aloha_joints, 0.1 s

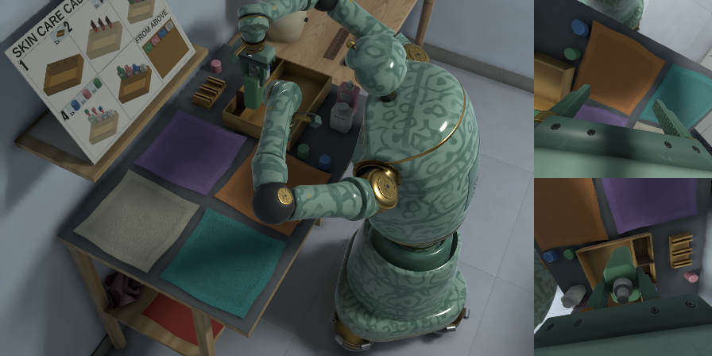R joints 135 19 -89 84 -111 126 -57, 556 -67 203, -1 1 -100, 98 -18 -1, 43. L joints 148 45 -93 126 163 -114 119, 406 162 187, 0 0 -100, 0 100 0, 110. Torso joints 124. Base. Camera 120 1198 1481, 18 -58 -79, -95 -31 1
[2.575, 0.786, -1.622, 2.202, 2.837, -1.997, 2.084, 1.00, 2.361, 0.334, -1.556, 1.463, -1.941, 2.192, -0.990, 0.39, 0.124, 0.000, 0.000, 0.000]

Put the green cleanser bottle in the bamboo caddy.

[2.574, 0.787, -1.622, 2.202, 2.837, -1.996, 2.084, 1.00, 2.368, 0.291, -1.615, 1.301, -1.950, 2.183, -1.118, 0.34, 0.124, 0.000, 0.000, 0.000]
